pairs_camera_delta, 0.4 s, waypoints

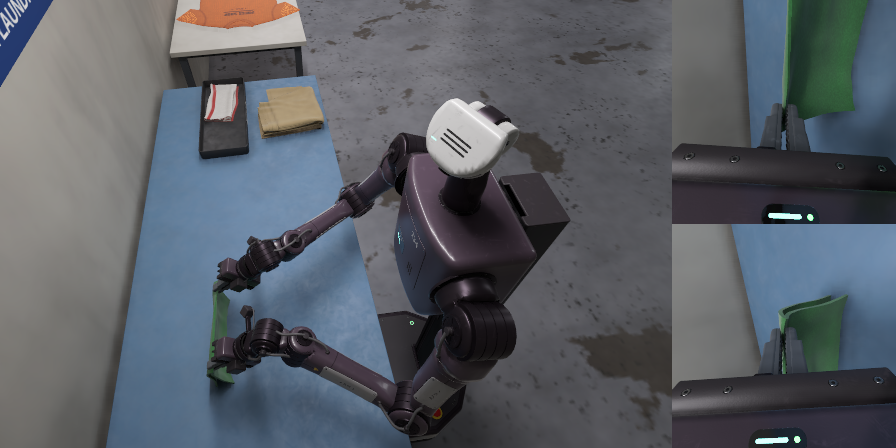R -334 182 1088, -74 47 49, 67 38 64, 4. L -307 354 959, -73 48 48, 67 38 64, 5. Base. Camera 1105, 0 -60 -80

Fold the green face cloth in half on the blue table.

R: position x=+5 y=+1 z=+3 rotation rx=+0.0 ry=+0.1 rz=-0.1 grip=-4 | L: position x=+4 y=+1 z=+1 rotation rx=-0.1 ry=-0.1 rz=+0.0 grip=-1 | base forward=+0 left=+0 turn_left=+0.0
